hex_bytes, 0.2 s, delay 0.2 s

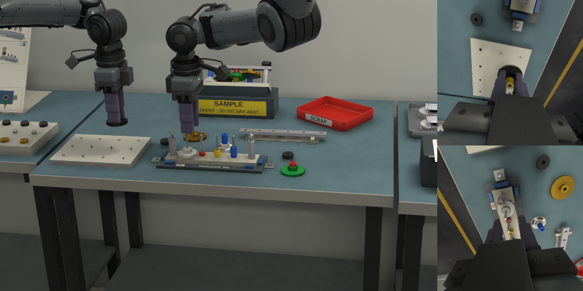R -91 601 1540, -1 100 0, 22 0 98, 34. L -262 583 1570, 0 100 0, -21 0 -98, 18. Base. Camera 693, -2 39 92, 100 4 0

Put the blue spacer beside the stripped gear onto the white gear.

6CB97C87C800800800B36800800800800800800FF9800800800
